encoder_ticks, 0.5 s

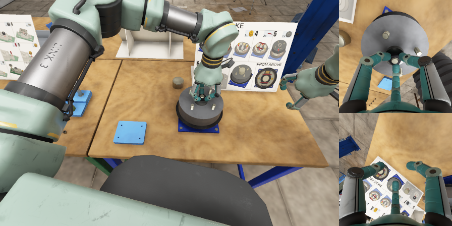R joints 86 57 -80 111 -145 104 93, 552 -326 166, 41 -9 -91, -26 94 -21, 56, tips 0 -36 146, 31 18 146, -31 18 147. L joints 105 6 -112 85 -97 85 -61, 506 -20 133, 0 0 -100, -33 -94 0, 20, tips 0 17 146, 16 -11 146, -16 -8 146. Torso joints 398. Base. Head 13 54. Camera 98 14 564, 57 13 -81, 22 -97 0
3023,2701,1133,3313,395,3226,3103,56,0,-36,146,31,18,146,-31,18,147,3246,2121,776,3020,939,3018,1355,20,0,17,146,16,-11,146,-16,-8,146,398,0,0,2048,2194,2660

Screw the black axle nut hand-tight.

3023,2702,1134,3313,395,3225,3103,56,0,-36,146,31,18,146,-31,18,146,3261,2115,756,3018,963,2999,620,21,0,-12,127,-17,13,118,20,9,117,399,0,0,2048,2195,2660
